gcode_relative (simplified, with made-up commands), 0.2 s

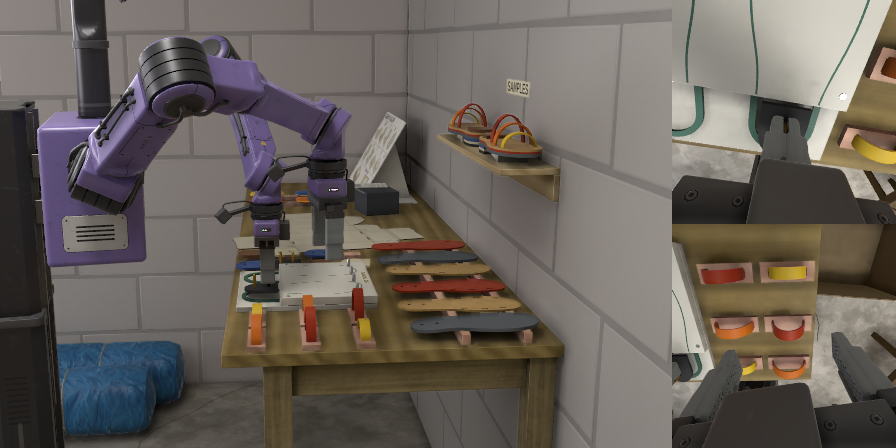R 435 -257 172, 0 0 -100, 0 -100 0, 94. L 367 -17 54, 0 0 -100, -16 -99 0, 4. Base. Camera 120 -1629 520, 23 95 -21, 97 -24 0

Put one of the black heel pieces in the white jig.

T2 G91 G1 X1.5 Y-0.9 Z-6.3 A0.0 B0.0 C0.0 S0.0
